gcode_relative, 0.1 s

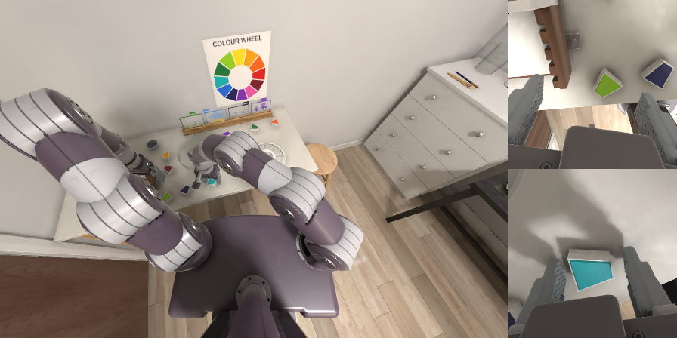R 364 202 824, 0 0 -100, -9 -100 0, 60. L 323 433 930, 0 0 -100, 0 -100 0, 94. Base. Head 0 60. Camera 8 3 1560, 50 0 -87, 0 -100 0

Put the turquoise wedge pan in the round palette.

T1 G91 G1 X0.0 Y0.0 Z0.0 A0.0 B0.0 C0.0 S34.0
